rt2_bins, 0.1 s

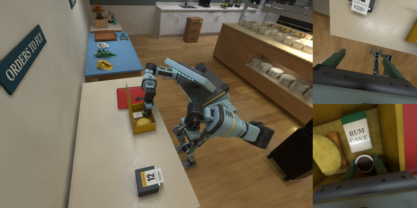R 508 -63 33, 15 0 -99, -2 -100 0, 47. L 414 394 263, 0 0 -100, 0 -100 0, 110. Base. Camera 712 734 893, -25 -69 -68, -95 30 5

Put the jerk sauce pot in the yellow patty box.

0 128 128 127 128 128 128 110 128 128 128 128 128 128 0 128 128 128
